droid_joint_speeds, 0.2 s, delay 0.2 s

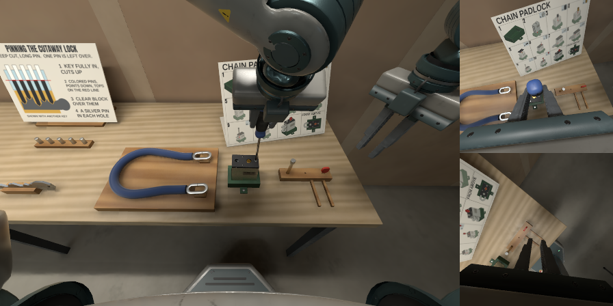R joints 132 67 -111 132 -67 92 -56, 410 -339 201, 0 0 -100, -87 -49 0, 22. L joints 132 5 -96 125 -85 77 -63, 445 -78 255, 51 -4 -86, -5 -100 2, 33. Torso joints 637. Base. Head 0 50. Camera 131 -3 518, 64 0 -77, 0 -100 0

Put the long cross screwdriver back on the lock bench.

[0.00, 0.01, 0.00, 0.00, 0.00, 0.00, 0.00, 0.83, 0.05, 0.03, 0.06, -0.06, 0.09, 0.04, -0.10, 0.82, 0.001, 0.000, 0.000, 0.00, 0.00, 0.00]
